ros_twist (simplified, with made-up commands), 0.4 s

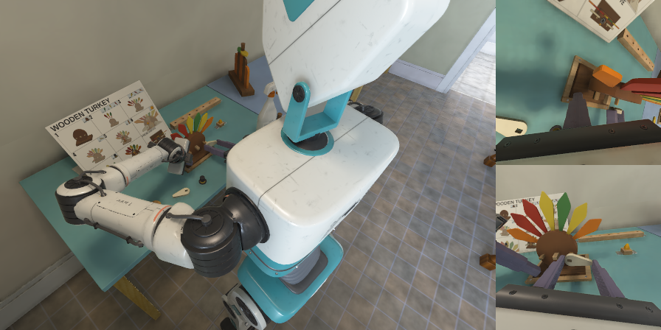R 538 -107 56, 94 22 -26, 15 -95 -26, 67. L 534 21 32, 34 -42 -84, 52 -66 54, 0. Base. Camera -101 334 820, 45 -48 -75, -66 -74 7

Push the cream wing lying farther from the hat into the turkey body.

right_twist: {linear: {x: 0.008, y: 0.001, z: -0.001}, angular: {x: 0.00, y: 0.00, z: 0.00}}
right_gripper: {position: 0.058}
left_twist: {linear: {x: 0.000, y: 0.000, z: 0.000}, angular: {x: 0.00, y: 0.00, z: 0.00}}
left_gripper: {position: 0.000}
cmd_vel: {linear: {x: 0.000, y: 0.000}, angular: {z: 0.000}}
